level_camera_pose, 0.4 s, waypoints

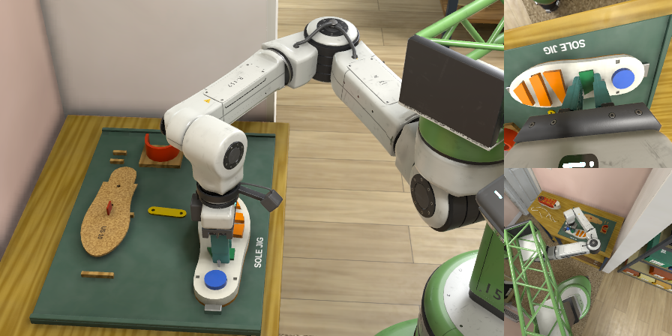R -58 893 851, 0 100 0, -7 0 -100, 24. Base. Camera 939, 0 64 77, 100 1 0
R486723463500600500493500400024 B500500500

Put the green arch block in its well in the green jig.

R485721463500600499493499400040
